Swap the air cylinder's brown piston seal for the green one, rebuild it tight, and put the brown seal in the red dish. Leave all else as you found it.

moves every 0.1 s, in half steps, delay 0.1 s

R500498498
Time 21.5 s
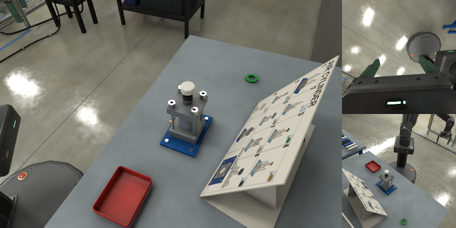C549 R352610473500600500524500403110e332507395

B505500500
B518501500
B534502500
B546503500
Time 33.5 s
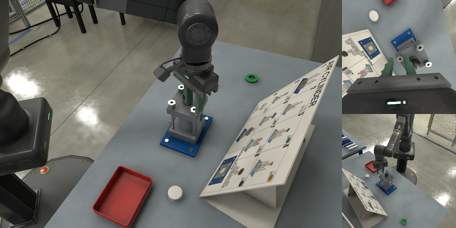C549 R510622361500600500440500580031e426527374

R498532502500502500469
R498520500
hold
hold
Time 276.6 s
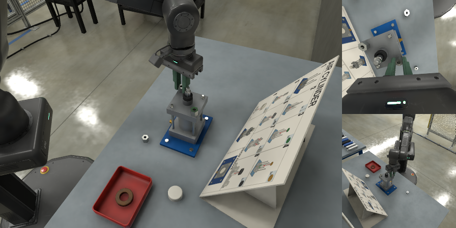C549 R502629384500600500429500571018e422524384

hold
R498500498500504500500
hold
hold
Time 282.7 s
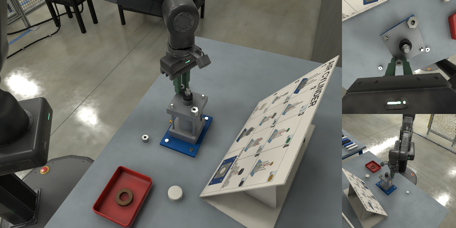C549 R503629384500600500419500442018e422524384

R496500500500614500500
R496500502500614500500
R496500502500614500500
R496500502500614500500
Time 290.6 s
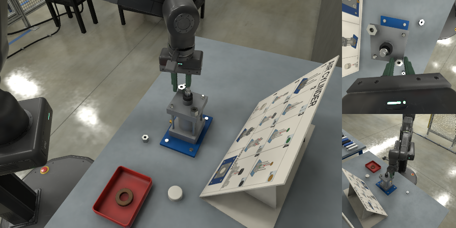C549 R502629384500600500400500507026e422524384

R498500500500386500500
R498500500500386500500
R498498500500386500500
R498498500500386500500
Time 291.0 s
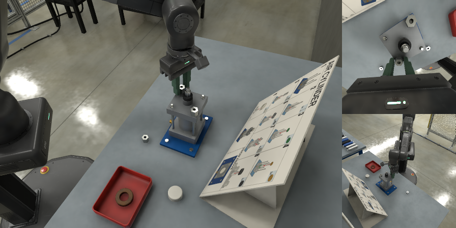C549 R502629384500600500431500428026e422524385

R498498498500386500500
R498498498500386500500
R498498500500386500500
R498500500500386500500
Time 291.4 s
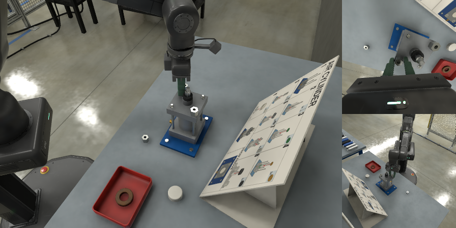C549 R502629384500600500511500401026e422524384

R498500500500386500500
R498498500500388498500
R498498500500388498500
R498498500500386500500
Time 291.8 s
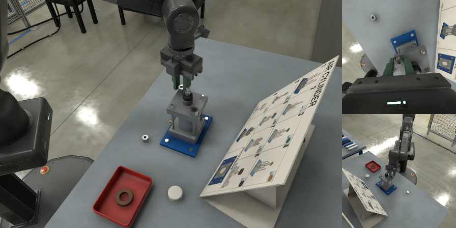C549 R502629384500600500583500444026e422524384

R498498500500386500500
R498498500500386500500
R498498500500386500500
R498500500500386498500
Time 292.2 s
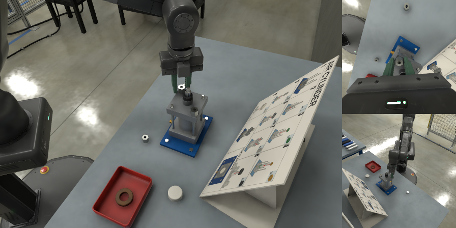C549 R502629384500600500596500527026e422524385

R498500500500386498500
R498498500500394500474
R498498500500434500500
hold
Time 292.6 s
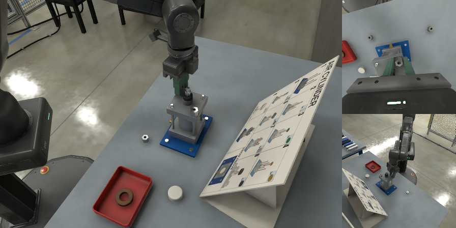C549 R502629384500600500547500588026e422524385

hold
R498498498500500500500
hold
R498498500500508500500
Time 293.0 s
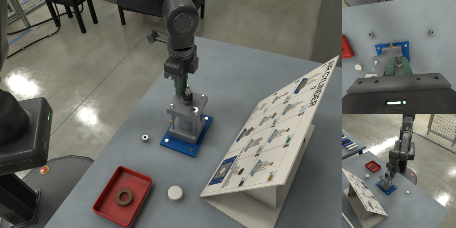C549 R502629384500600500544500590018e422524385

R498498500500550500500
R498498500500592500500
R498498500500612500500
R498498498500616500500
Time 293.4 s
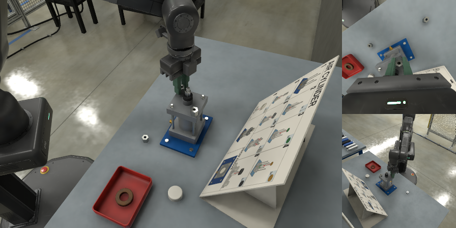C549 R502629384500600500580500560018e422524385

R498498498500614500500
R498498498500614500500
R498498498500616500500
R496498498500616500500
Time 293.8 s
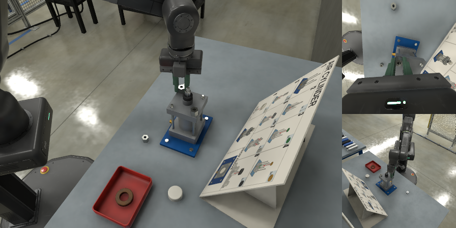C549 R503629384500600500597500476018e422524385

R496498498500616500500
R496498498500616500500
R496498498500616500500
R496498498500616500500
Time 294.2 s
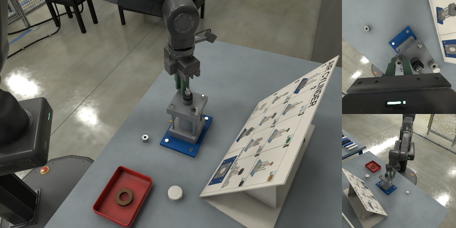C549 R503629384500600500543500410018e422524385

R496498500500616500500
R496498500500614500500
R496498500500614500500
R496498500500616500500
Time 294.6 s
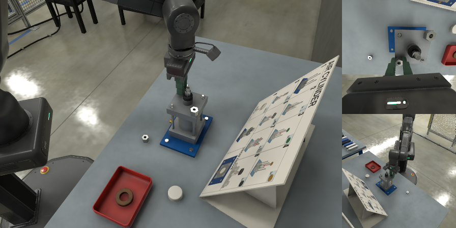C549 R503629384500600500458500409018e422524385

R496498500500616500500
R496498500500612500500
R496498502500590500500
R496498502500568500500
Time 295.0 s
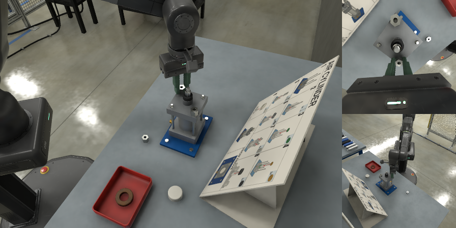C549 R503630384500600500404500472018e422524385

R496498502500558500500
R496498502500552500500
R496498502500534500500
hold
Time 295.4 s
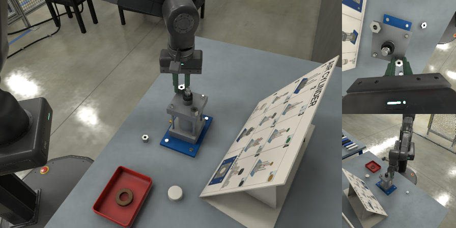C549 R502630384500600500401500511019e422524385

hold
R496498500500502500515
R496498500500502500512
hold
hold
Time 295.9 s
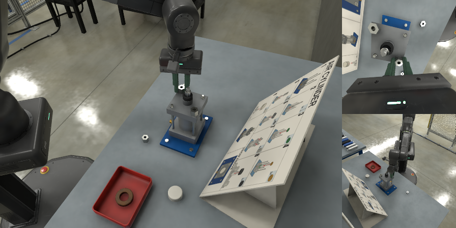C549 R502630384500600500401500513027e422524385

R498494500
R500478500
R500460502500498500500
R499462508500488500500
